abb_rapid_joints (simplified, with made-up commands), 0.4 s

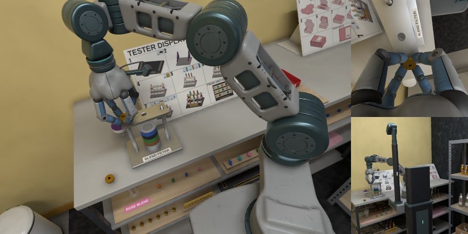R joints 27 -82 36 54 -62 90 -12, 400 314 184, 0 1 -100, -63 78 0, 22, tips 0 -20 157, 21 0 157, 0 21 157, -21 0 157. Torso joints 572. Base. Camera -35 208 553, 72 -7 -69, -20 -97 -11
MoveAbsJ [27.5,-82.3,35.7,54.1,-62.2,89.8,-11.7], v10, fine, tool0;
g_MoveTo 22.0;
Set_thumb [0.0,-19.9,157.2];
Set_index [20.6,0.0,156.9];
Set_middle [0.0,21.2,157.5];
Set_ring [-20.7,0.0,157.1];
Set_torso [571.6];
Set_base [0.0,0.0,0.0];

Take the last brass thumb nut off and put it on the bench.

MoveAbsJ [24.1,-78.4,35.9,53.9,-70.5,89.8,-53.1], v40, fine, tool0;
g_MoveTo 7.4;
Set_thumb [0.0,-11.6,153.4];
Set_index [9.8,0.0,151.8];
Set_middle [0.0,9.4,152.4];
Set_ring [-9.0,0.0,151.7];
Set_torso [572.7];
Set_base [0.1,0.0,0.0];
